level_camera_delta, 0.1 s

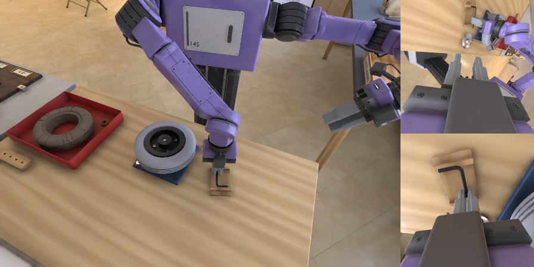R 64 603 400, 0 100 0, -100 0 4, 5. L 330 380 395, -70 71 9, -70 -71 10, 25. Base. Camera 637, 1 73 68, 100 -2 0

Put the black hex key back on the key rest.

R500511500500500500495 L500500500 B500500500
